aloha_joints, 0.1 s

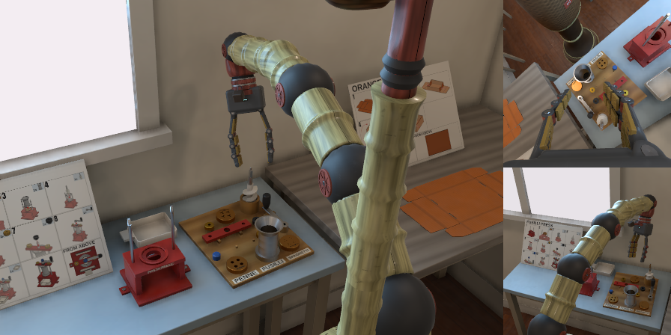R joints 23 51 14 41 -2 99 26, 665 -282 267, -40 14 -90, 72 67 -21, 70. Torso joints 270. Camera -304 641 1118, 61 -57 -55, -67 -74 3
[0.408, 0.890, 0.248, 0.711, -0.027, 1.724, 0.457, 0.53, 0.270]

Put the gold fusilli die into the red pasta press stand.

[0.426, 0.899, 0.282, 0.712, 0.088, 1.547, 0.799, 0.53, 0.270]
